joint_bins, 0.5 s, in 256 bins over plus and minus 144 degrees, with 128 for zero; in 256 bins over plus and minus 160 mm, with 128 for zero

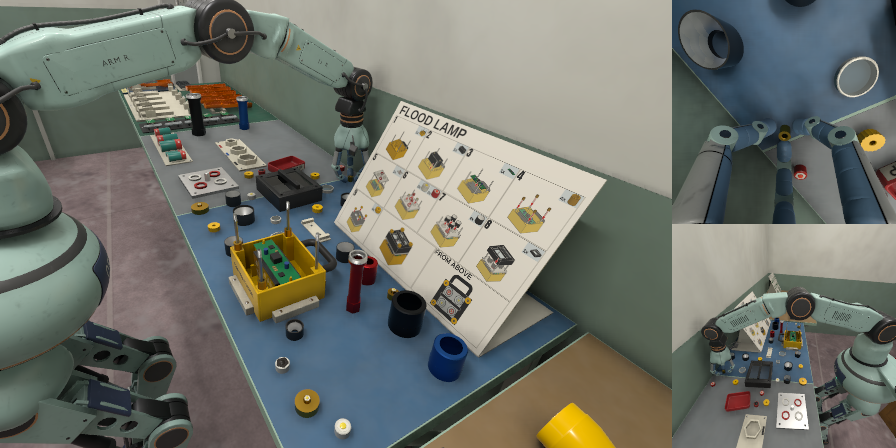R joints -7 62 46 -2 60 -112, 674 81 17, 7 0 -100, -49 87 -3, 21, tips 0 -19 146, 16 10 146, -16 9 146. Torso joints 255. Base. Camera 123 -700 459, 46 71 -53, 85 -52 5

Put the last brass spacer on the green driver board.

128 128 128 128 128 128 0 128 133 128 124 125 128 131 126 128 128 128 128 128
